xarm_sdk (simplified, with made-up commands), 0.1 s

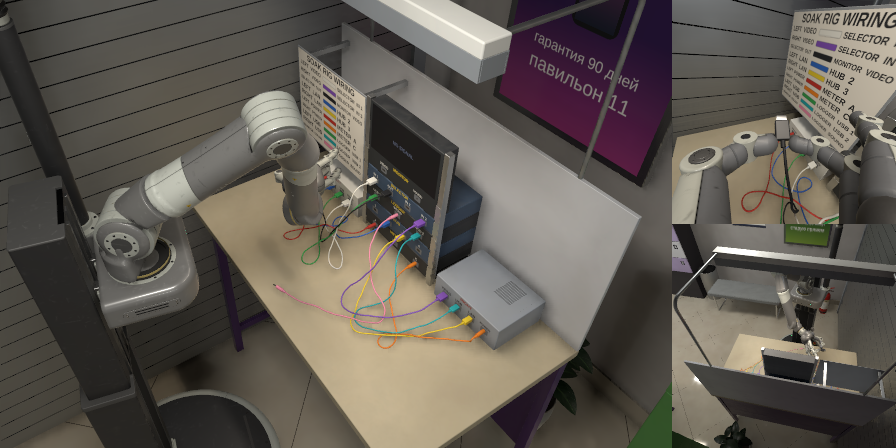R 529 308 284, 29 91 -29, 96 -27 10, 12, tips 0 -20 158, 30 94 177, 0 16 161, -30 93 176. Camera 146 -994 1338, 25 68 -69, 94 -35 0
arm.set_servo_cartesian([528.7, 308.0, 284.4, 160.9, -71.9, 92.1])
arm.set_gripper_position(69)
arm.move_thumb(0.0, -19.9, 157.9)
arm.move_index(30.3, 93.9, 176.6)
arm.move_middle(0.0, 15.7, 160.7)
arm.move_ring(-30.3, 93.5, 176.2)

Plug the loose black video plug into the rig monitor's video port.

arm.set_servo_cartesian([544.0, 299.8, 290.4, 160.9, -71.9, 83.2])
arm.set_gripper_position(0)
arm.move_thumb(0.0, -12.4, 154.0)
arm.move_index(30.3, 94.4, 176.5)
arm.move_middle(0.0, 3.3, 153.7)
arm.move_ring(-30.3, 94.5, 176.2)
